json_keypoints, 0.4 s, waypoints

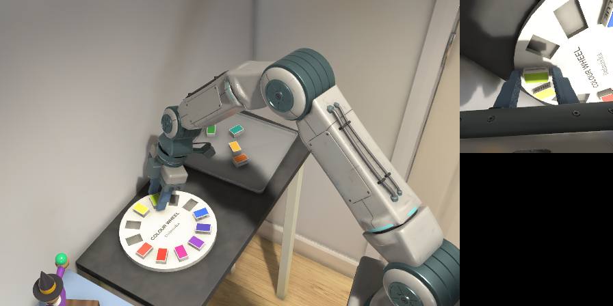R 646 -154 32, 24 23 -94, -72 69 -1, 42. Base. Camera 170 610 1086, 25 -65 -72, -93 -36 0
{"arm": {"points": [617.6, -182.3, 145.0, 668.5, -176.1, 32.1, 623.7, -132.8, 31.5]}, "base": [0.0, 0.0, 0.000]}

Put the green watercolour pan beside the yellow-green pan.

{"arm": {"points": [616.7, -193.3, 171.2, 666.9, -188.9, 57.9, 623.4, -144.3, 57.5]}}
